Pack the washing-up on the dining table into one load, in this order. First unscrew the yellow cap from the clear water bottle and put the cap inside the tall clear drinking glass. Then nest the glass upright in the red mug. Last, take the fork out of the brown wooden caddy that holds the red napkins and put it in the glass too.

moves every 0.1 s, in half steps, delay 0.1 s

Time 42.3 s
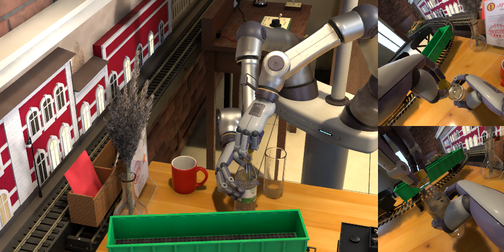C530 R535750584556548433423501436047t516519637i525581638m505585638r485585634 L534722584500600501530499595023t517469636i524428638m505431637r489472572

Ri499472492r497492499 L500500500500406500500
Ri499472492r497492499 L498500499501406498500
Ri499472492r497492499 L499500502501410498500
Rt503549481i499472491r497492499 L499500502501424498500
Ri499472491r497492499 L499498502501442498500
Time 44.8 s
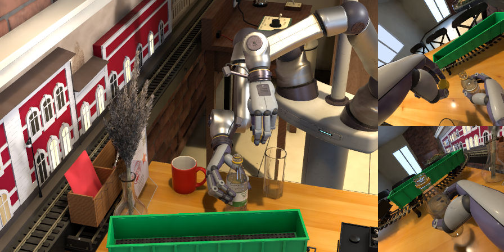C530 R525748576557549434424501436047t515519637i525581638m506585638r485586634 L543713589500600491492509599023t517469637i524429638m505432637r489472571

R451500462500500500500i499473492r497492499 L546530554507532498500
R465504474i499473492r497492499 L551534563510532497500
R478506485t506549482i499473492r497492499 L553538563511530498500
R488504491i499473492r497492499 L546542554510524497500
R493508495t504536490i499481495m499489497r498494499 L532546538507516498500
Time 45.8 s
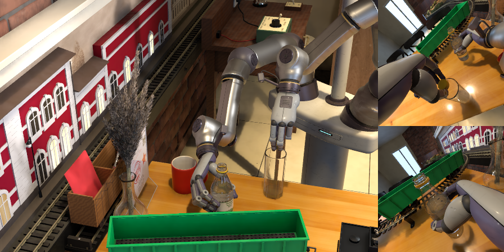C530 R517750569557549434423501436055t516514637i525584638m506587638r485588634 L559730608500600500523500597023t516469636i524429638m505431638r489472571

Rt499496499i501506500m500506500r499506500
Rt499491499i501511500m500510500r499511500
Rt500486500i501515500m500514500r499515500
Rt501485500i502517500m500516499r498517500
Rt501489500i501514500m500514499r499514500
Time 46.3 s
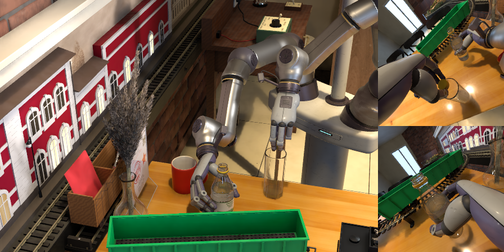C530 R517751569557549433423501436084t516500636i527600638m505602638r483604634 L559730608500600500523500597023t516469636i524429638m506431638r489472571

Rt501494500i501507500m500507500r499507500 Lt502479494
Rm500501500r500501500
Rr500497500 L500502500
Rt500501501 L497508501
L497518501
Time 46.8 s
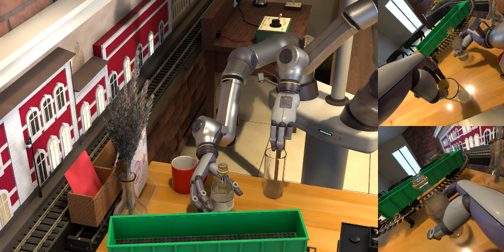C530 R517750569557549434423501436096t517495637i528607638m505608637r483609634 L558731608500600500523500597023t516469637i524429638m505431638r489472571

Rr500499500 L497518501
R499498502 L497514501t502482495i499510497m500509496
R489488513 Lt501492498i500504499m500504499
R477474527 Lt500501500i500499500m500499500
R461458545 Li500499500
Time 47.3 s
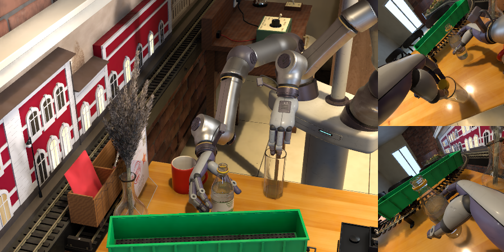C530 R514748572557548433423501436095t517496637i528607638m505608637r483608634 L558734608500600500523500597025t516471637i524428638m505431638r489472571

R454448559 Lt500501500i500498500m500498500
R462444571508502501500 Lt500502500i500498500m500498500
R479442582516504502500 Lt500504500i500496500m500495500r500500501
R493448590520506503500 L500494500499500502500t500510500i501491500m500488500r500499509
R501456592525508503500 L500486500500500504500t500514500i501487500m500484500r500499511
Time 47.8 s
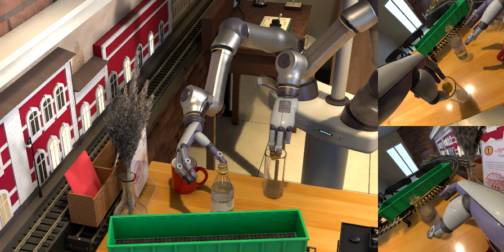C530 R506732595553557437420507440095t517496637i528607638m506608637r483608634 L558733608499600500523500597041t516478637i525420638m505421638r489472576

R508462595525508503500 L502486501501500509500t500516500i502484500m500482500r500499512
R507468599524508505500 L502492501503500514500t500517500i502483500m500482500r500498509
R503474598523508507500 L504496500505500515500t501515500i501484500m500484500r500498506
R498480600523510507500 L503496499505500515500r500498504
R485482599523514507500 L503496499502500516500
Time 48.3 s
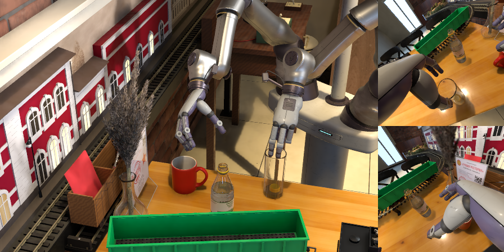C530 R506725619545570445415514449095t517496637i528607638m506608637r483608634 L558731608488599503523499597084t517499637i527398638m506398638r489470587

R471484596524516509500 L503496499502500516500
R454488581523520513500 L504498500503500514500
R434486565520522514500 L504498500503500514500
R420486546516524515500 L502498501504500512500
R409486531512524513500 L502498501503500508500
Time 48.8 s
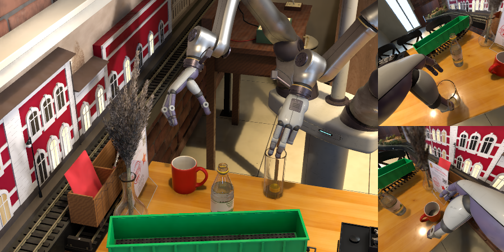C530 R488720641524584452405511472095t517496637i528607638m505608637r483608634 L558730609474596506523500597087t517501637i527397638m505397638r489469588

R402486520508524512500
R402484514506526511500
R401486511506526511500
R400486509506524513500
R407488509504524512500
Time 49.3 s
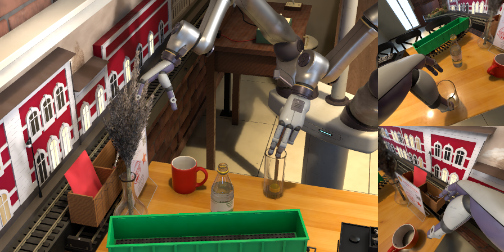C530 R460717645505589454400502495095t517496637i528607638m505608637r483608634 L558730609474596507523500597087t517501637i527397638m506397638r489469588

R418492511503522510500
R436494510502518507500
R453494505502514507500
R471496504500508504500
hold
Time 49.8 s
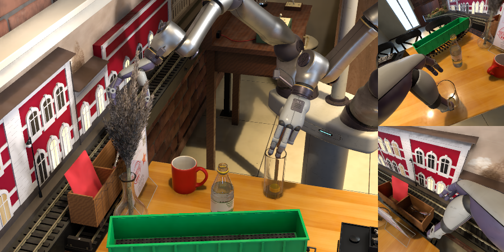C530 R446715647495589455400498507095t517496637i528607638m506608637r483608634 L558730609474596507523500597087t517501637i527397638m505397638r489469588

hold
hold
hold
Rt500499499i500501500r500499500
Rt500497499i500503500m500501500r501487501
Rt500494499i501506500m500504500r504456493
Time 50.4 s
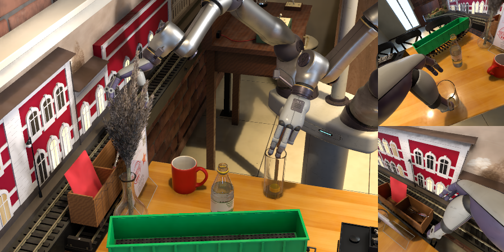C530 R447715647494589455400497507097t517495637i528608638m506608637r483605634 L558730609474596507524500597087t517501637i527397638m505397638r489469588

Rt500493499i501506499m500507500r505435472
Rr504443461
Ri500502499m500504500r502467467
hold
Rr500495490
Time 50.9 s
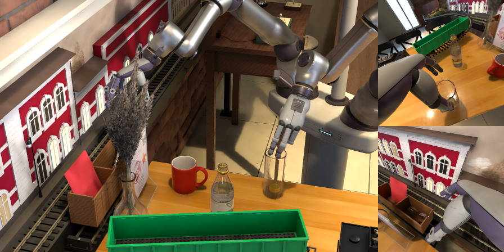C530 R447715647494589455400497507105t516488636i528615637m506616638r489534595 L558730609474596507524500597087t517501637i527397638m505397638r489469588

Rr500497493
L500512500
L500526500t500498500m500501500
L503536499i500499500
L502540501499500502500t500492501i500503500m500504500r500501498
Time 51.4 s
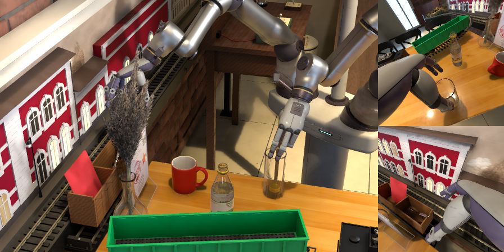C530 R447715647494589455400497507105t516488636i528615637m505616638r489531589 L559735608474596507524500597086t517499637i527397638m506397638r489469588

L500536500t500498500i500503500r500500501
L500526500i500503500
L501518498t500494500m500503500r500500499
L500512500t500501500i500499500m500500499r500499500
L500506500i500501500m500499500r500499500
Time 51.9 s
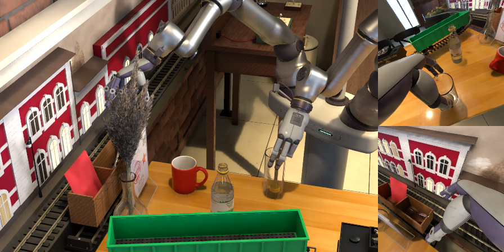C530 R447715647494589455400497507105t516488636i528615637m506616638r489531589 L559742609473596507524500597078t517494637i527399638m505401638r489469588

Lm500499500r500500501
hold
Lt500496500i500502500m500505500
Li500504500
Lm500505500
Lt500496500i500503500m500505500
